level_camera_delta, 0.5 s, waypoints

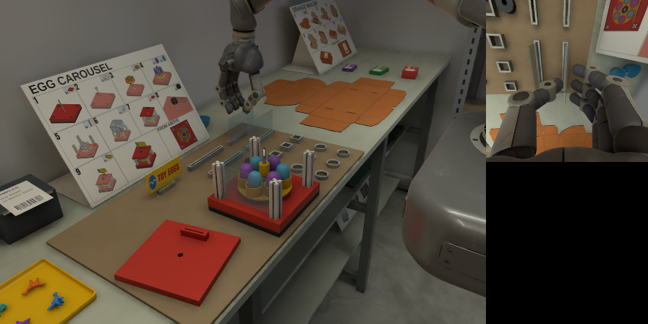R -23 403 1073, -8 100 6, -82 -10 57, 13, tips 0 -19 176, 30 17 179, 0 17 179, -30 17 178. Base. Camera 1314, -2 48 88, 100 4 0

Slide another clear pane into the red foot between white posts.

R499521500500500500503t500498500i500502500m500501499r500502501
